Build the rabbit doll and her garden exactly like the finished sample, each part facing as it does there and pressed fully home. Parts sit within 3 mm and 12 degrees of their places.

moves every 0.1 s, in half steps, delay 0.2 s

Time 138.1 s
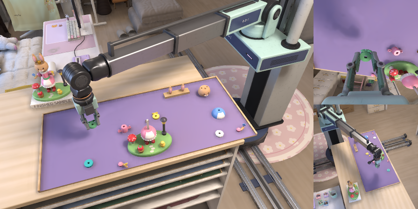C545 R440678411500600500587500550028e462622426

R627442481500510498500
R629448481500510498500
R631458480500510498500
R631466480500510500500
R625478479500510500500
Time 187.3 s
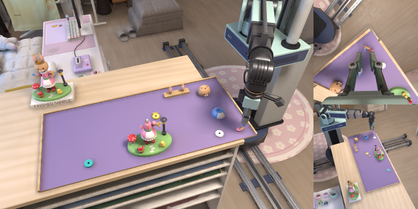C545 R584690419500600501464500407020e591635442

hold
hold
R498510500498498500500
R500520500
R500530500
R500534500
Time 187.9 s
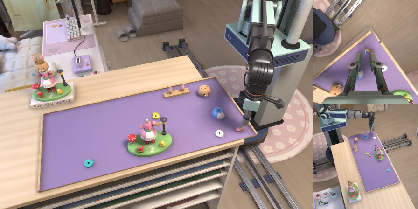C545 R584691419500600500465500406020e591637443

R500528500
R500520500
R500510500
hold
hold
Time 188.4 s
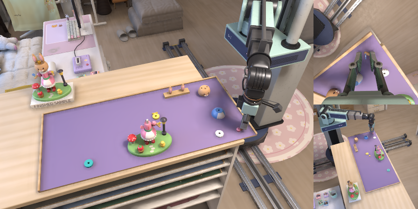C545 R584697419500600500465500406020e591641443

R500500500500500500480
hold
hold
hold
hold
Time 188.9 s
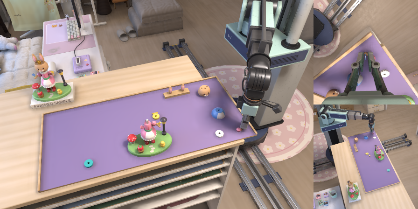C545 R584697419500600500465500406002e591641443

hold
R498482500500502500500
R492460499500506500500
R476430495500518500500
R455412491500532500500
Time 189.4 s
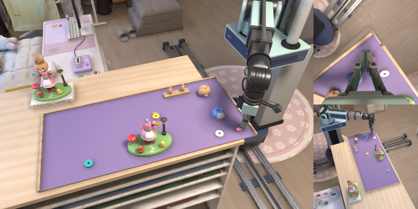C545 R584695419500600500464500407002e591639443

R431404486500548500500
R414404482500560500500
R400410480500570500500
R394416477500574500500
R390424479502578500500
